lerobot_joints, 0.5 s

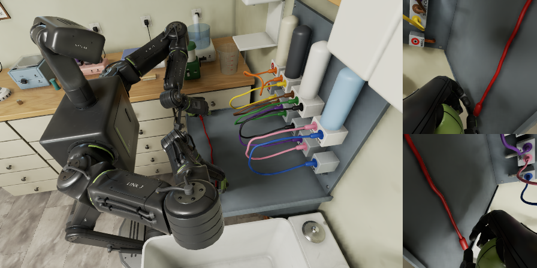R joints 108 34 -116 141 62 -103 90, 348 -202 29, -7 -55 -83, 99 5 -11, 6, tips 17 32 106, 18 63 108, 7 43 74, -10 40 66, -21 39 59. L joints 109 33 -118 142 59 -104 93, 348 203 29, -3 55 -83, -100 5 7, 6, tips 17 -32 106, 18 -63 108, 6 -43 74, -10 -41 66, -22 -40 59. Torso joints 404. Base. Camera 329 -544 676, 2 70 -72, 99 -12 -9
{"right_j1.pos": 108.4, "right_j2.pos": 33.7, "right_j3.pos": -116.3, "right_j4.pos": 140.5, "right_j5.pos": 61.6, "right_j6.pos": -102.9, "right_j7.pos": 90.2, "right_grip.pos": 6, "right_thumb_x.pos": 17.3, "right_thumb_y.pos": 31.7, "right_thumb_z.pos": 106.2, "right_index_x.pos": 17.7, "right_index_y.pos": 62.5, "right_index_z.pos": 108.1, "right_middle_x.pos": 6.6, "right_middle_y.pos": 43.0, "right_middle_z.pos": 74.4, "right_ring_x.pos": -10.1, "right_ring_y.pos": 40.1, "right_ring_z.pos": 66.3, "right_little_x.pos": -21.3, "right_little_y.pos": 39.3, "right_little_z.pos": 59.5, "left_j1.pos": 108.8, "left_j2.pos": 33.1, "left_j3.pos": -117.7, "left_j4.pos": 141.9, "left_j5.pos": 59.5, "left_j6.pos": -103.5, "left_j7.pos": 92.6, "left_grip.pos": 6, "left_thumb_x.pos": 17.3, "left_thumb_y.pos": -31.8, "left_thumb_z.pos": 106.3, "left_index_x.pos": 17.7, "left_index_y.pos": -62.8, "left_index_z.pos": 108.0, "left_middle_x.pos": 6.1, "left_middle_y.pos": -43.2, "left_middle_z.pos": 74.1, "left_ring_x.pos": -9.7, "left_ring_y.pos": -40.7, "left_ring_z.pos": 65.5, "left_little_x.pos": -21.7, "left_little_y.pos": -39.5, "left_little_z.pos": 59.2, "t1.pos": 404.1, "forward.pos": 0.0, "left.pos": 0.0, "turn_left.pos": 0.0}

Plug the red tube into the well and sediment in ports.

{"right_j1.pos": 106.1, "right_j2.pos": 27.6, "right_j3.pos": -122.8, "right_j4.pos": 137.1, "right_j5.pos": 56.9, "right_j6.pos": -103.7, "right_j7.pos": 102.3, "right_grip.pos": 6, "right_thumb_x.pos": 17.3, "right_thumb_y.pos": 31.4, "right_thumb_z.pos": 106.6, "right_index_x.pos": 17.7, "right_index_y.pos": 62.8, "right_index_z.pos": 108.0, "right_middle_x.pos": 6.6, "right_middle_y.pos": 43.2, "right_middle_z.pos": 74.7, "right_ring_x.pos": -10.1, "right_ring_y.pos": 40.2, "right_ring_z.pos": 66.1, "right_little_x.pos": -21.0, "right_little_y.pos": 39.3, "right_little_z.pos": 59.5, "left_j1.pos": 105.5, "left_j2.pos": 26.7, "left_j3.pos": -122.9, "left_j4.pos": 138.2, "left_j5.pos": 55.6, "left_j6.pos": -105.3, "left_j7.pos": 103.8, "left_grip.pos": 6, "left_thumb_x.pos": 17.3, "left_thumb_y.pos": -31.2, "left_thumb_z.pos": 106.2, "left_index_x.pos": 17.5, "left_index_y.pos": -62.7, "left_index_z.pos": 107.8, "left_middle_x.pos": 5.7, "left_middle_y.pos": -43.7, "left_middle_z.pos": 73.9, "left_ring_x.pos": -9.8, "left_ring_y.pos": -40.8, "left_ring_z.pos": 64.7, "left_little_x.pos": -21.3, "left_little_y.pos": -39.6, "left_little_z.pos": 58.5, "t1.pos": 404.5, "forward.pos": -0.2, "left.pos": 0.0, "turn_left.pos": 0.0}
